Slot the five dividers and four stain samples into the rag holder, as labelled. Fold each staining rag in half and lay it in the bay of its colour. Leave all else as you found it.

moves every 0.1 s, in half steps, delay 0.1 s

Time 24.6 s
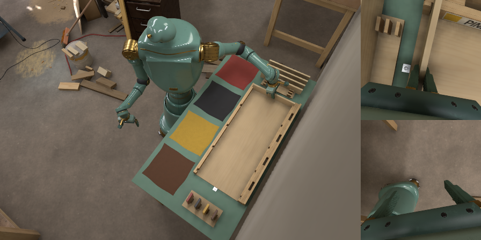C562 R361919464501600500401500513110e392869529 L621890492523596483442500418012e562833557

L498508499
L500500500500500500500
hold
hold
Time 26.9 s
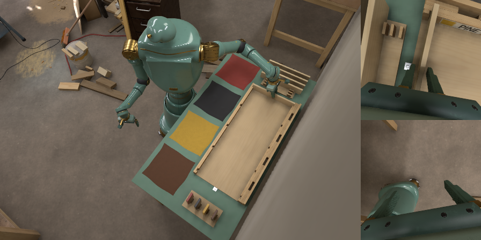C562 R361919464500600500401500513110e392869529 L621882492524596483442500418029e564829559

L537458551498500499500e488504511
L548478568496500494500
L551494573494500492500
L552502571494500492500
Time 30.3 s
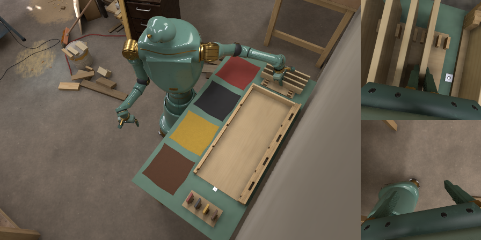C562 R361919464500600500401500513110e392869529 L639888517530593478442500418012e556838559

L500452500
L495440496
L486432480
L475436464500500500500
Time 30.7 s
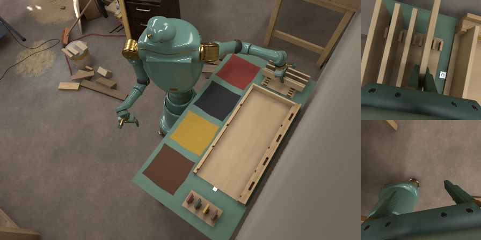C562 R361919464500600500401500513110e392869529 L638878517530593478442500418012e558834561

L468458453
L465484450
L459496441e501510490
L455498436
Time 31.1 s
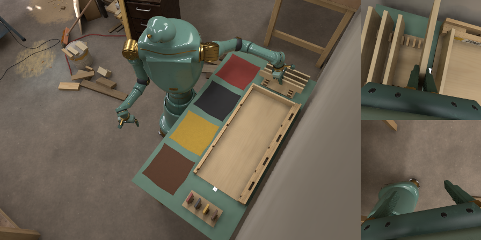C562 R361919464500600500401500513110e392869529 L630871505531593479442500418012e559831563

L450500430
L447500427
L446498424
L444498423
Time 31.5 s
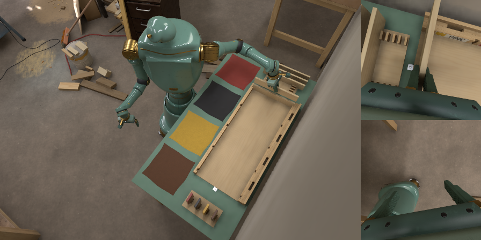C562 R361919464500600500401500513110e392869529 L619871489531593479443500418012e561832559

L444498423e522506467
L445498422
L448498425
L449500427
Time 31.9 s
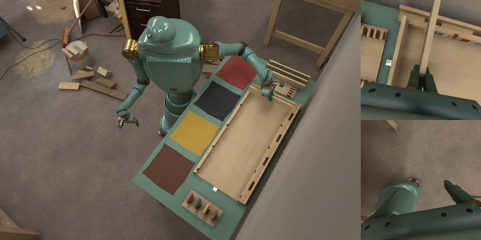C562 R361919464500600500401500513110e392869529 L608871474531593479442500418012e565832554

L447506427
L448516429
L458526443
L471530460
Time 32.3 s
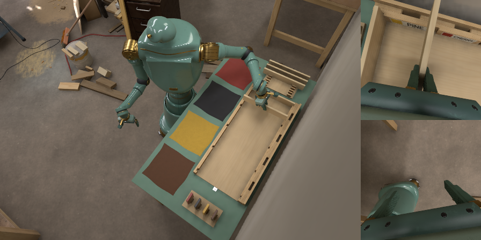C562 R361919464500600500401500513110e392869529 L597875458531593479442501418012e573831541

L483532477
L491528489
L497516497
hold
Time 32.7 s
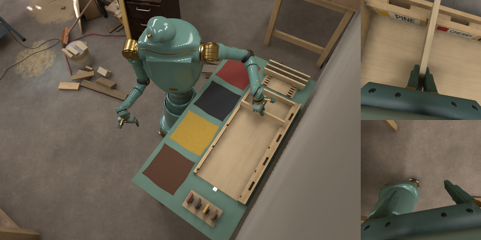C562 R361919464500600500401500513110e392869529 L595881454530593479442500418012e573833538

L499500502
hold
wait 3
L502500501
L502502501
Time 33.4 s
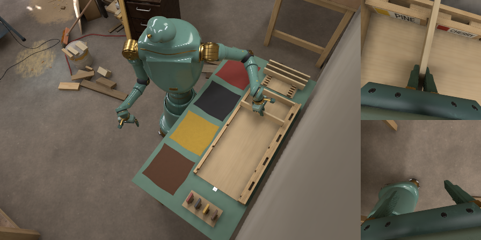C562 R361919464501600500401500513110e392869529 L595881454530593478442500418012e573834538

L502504501
L500506500
L499506502
L499506502
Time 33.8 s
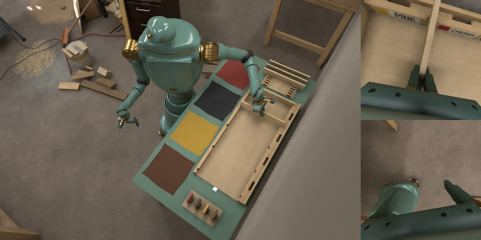C562 R361919464501600500401500513110e392869529 L595882455530593478442500418012e572834538

L500508500
L500508500
L500508500
L499508502
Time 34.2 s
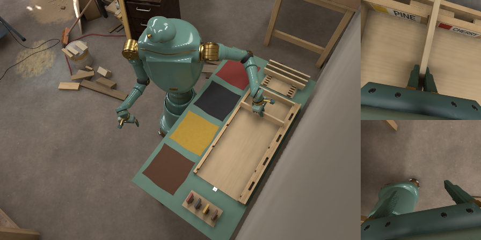C562 R361919464501600500401500513110e392869529 L595884454530593478442500418012e572835538

L499508502
L500508500
L498508499
L498508499
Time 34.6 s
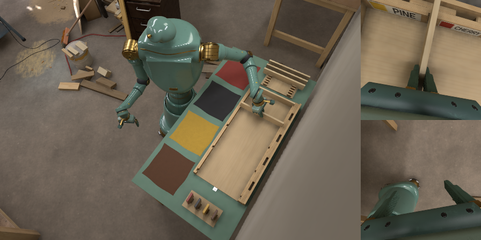C562 R361919464501600500401500513110e392869529 L595886455530593479442500418012e571835538

L500508500
L500508500
L499508502
L499508502
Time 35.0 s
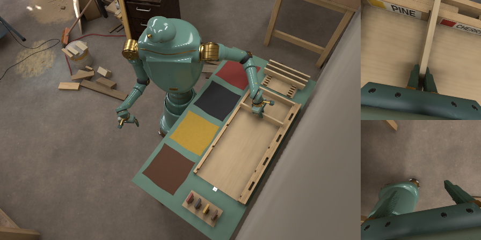C562 R361919464501600500401500513110e392869529 L595888455530593478442500418012e571836538

L500508500
L500508500
L500506500
L500508500
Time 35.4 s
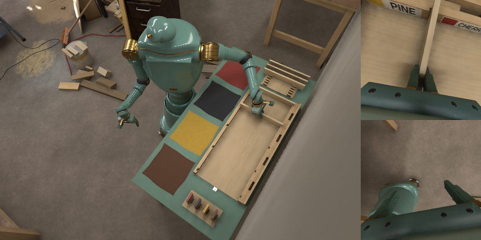C562 R361919464501600500401501513110e392869529 L595890455530593479442500418012e570837538

hold
L500500500
hold
hold
hold
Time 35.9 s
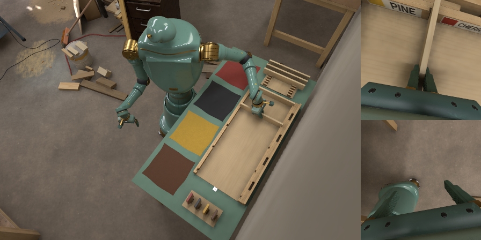C562 R361919464501600500401501513110e392869529 L595890455530593479442500418012e570837538

hold
hold
L500500500500500500517
hold
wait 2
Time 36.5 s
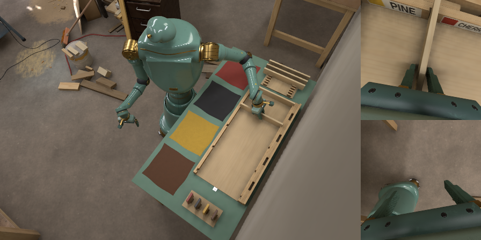C562 R361919464501600500401500513110e392869529 L595890454530593479442500418029e570837538

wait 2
L499484502
L499468502
L500450500
L503438503
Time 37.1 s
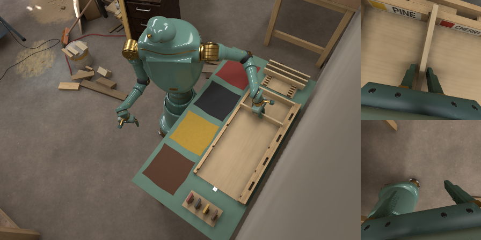C562 R361919464500600500401500513110e392869529 L595883455530593478442500418029e572835538

L516436522
L530440542
L539462558
L545488564
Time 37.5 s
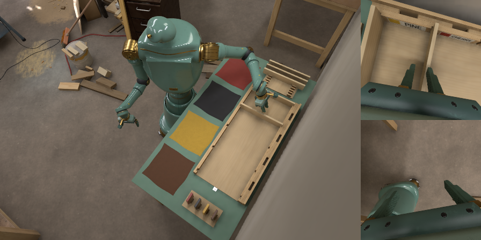C562 R361919464501600500401501513110e392869529 L599872461530593478442500418029e573831542

L548500568
L551500573
L555500578
L557502581
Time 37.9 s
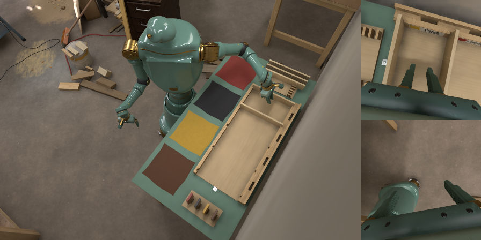C562 R361919464501600500401501513110e392869529 L611871478530593478442500418029e565831555

L558502584e469506534
L558500584
L558500584
L558500584
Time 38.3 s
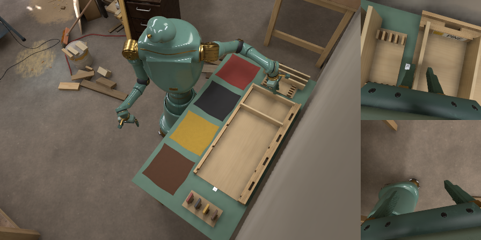C562 R361919464501600500401501513110e392869529 L624872496530593478442499419029e560831561

L557500581
L557500581e493498508
L555500578
L551502573
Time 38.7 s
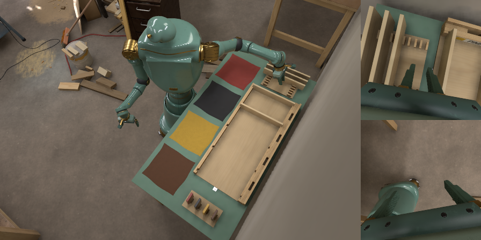C562 R361919464501600500401501513110e392869529 L636872513530593478442499419029e559830563

L544508562
L535516552
L525520536
L517522523
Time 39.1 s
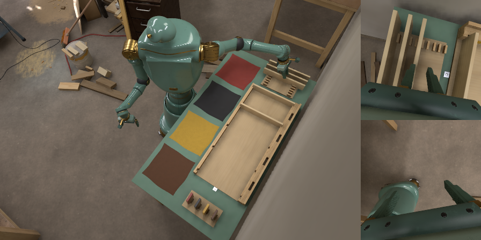C562 R361919464501600500401501513110e392869529 L644875525530593478442499418029e560829563

L509514511
L503504503
hold
hold
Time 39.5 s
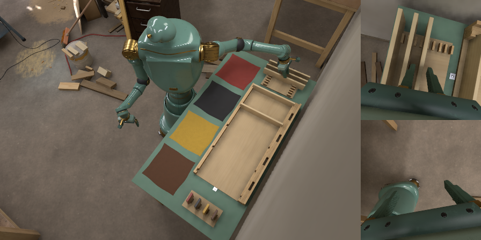C562 R361919464501600500401501513110e392869529 L645876526530593478442500418029e560830562

hold
L500500500
L500504500
L500512500
L500522500
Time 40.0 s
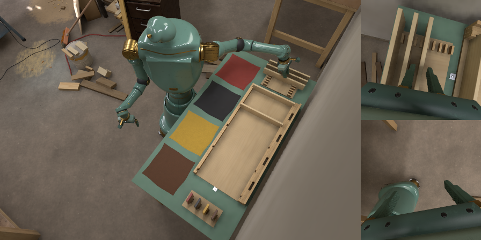C562 R361919464501600500401500513110e392869529 L645878526530593478442500418029e560830562

L500532500
L500538500
L500540500
L499534502
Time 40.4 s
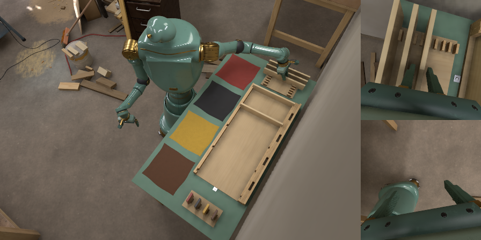C562 R361919464501600500401501513110e392869529 L645886526530593478442500418029e560833559

L498526499e493518489
L498516499
L500506500
hold
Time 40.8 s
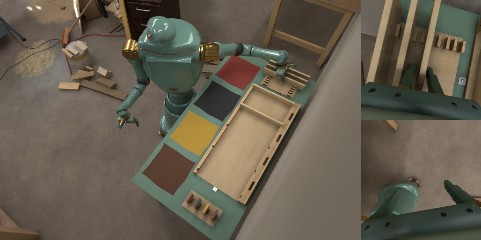C562 R361919464500600500401500513110e392869529 L645890526530593478442500418029e559836558

hold
L500498500500500500492
hold
hold
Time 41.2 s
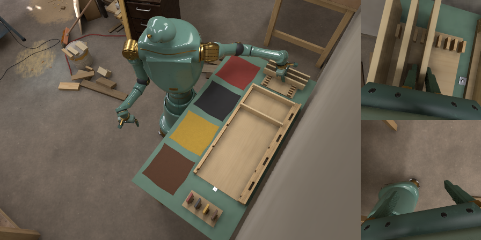C562 R361919464500600500401500513110e392869529 L645889526530593478442500418021e559836558

hold
L499500502500500500480
hold
hold
L500500500
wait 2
L500488500
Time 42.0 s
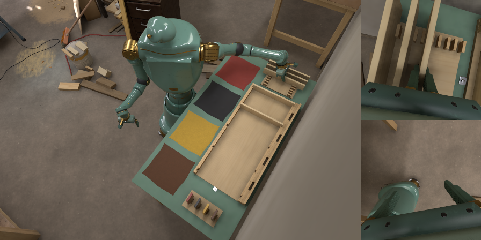C562 R361919464501600500401500513110e392869529 L645889526530593478442500418012e559836558

L500474500
L498456499
L497442497
L487430483
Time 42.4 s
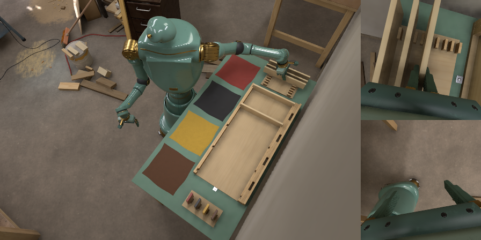C562 R361919464500600500401500513110e392869529 L645883526530593479442500418012e560832561

L477430469
L471456460
L469484455
L466498452
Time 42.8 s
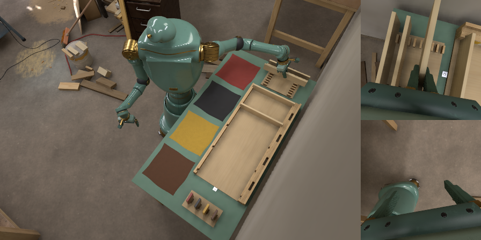C562 R361919464500600500401500513110e392869529 L640871519531593479442500418012e559829564

L465500450e492512497
L461498446e496512494
L459498441
L458498439
